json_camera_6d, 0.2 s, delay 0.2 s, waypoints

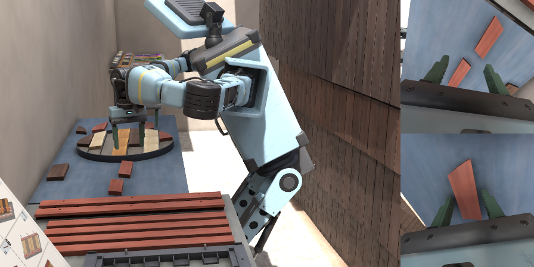R -233 -44 2266, 2 96 27, -100 4 -8, 55. L -225 32 1573, 2 96 27, -94 11 -33, 70. Base. Camera 583, -2 -96 -27
{"right": {"position": [-0.233, -0.044, 2.266], "rotation": [0.087, 0.268, -0.959, -0.996, 0.041, -0.079], "gripper": 0.055}, "left": {"position": [-0.225, 0.032, 1.573], "rotation": [0.343, 0.246, -0.906, -0.939, 0.108, -0.326], "gripper": 0.070}, "base": [0.000, 0.000, 0.000]}

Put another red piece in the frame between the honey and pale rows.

{"right": {"position": [-0.233, -0.044, 2.266], "rotation": [0.078, 0.269, -0.960, -0.997, 0.038, -0.071], "gripper": 0.031}, "left": {"position": [-0.226, 0.032, 1.574], "rotation": [0.339, 0.247, -0.908, -0.941, 0.106, -0.323], "gripper": 0.070}, "base": [0.000, 0.000, 0.000]}
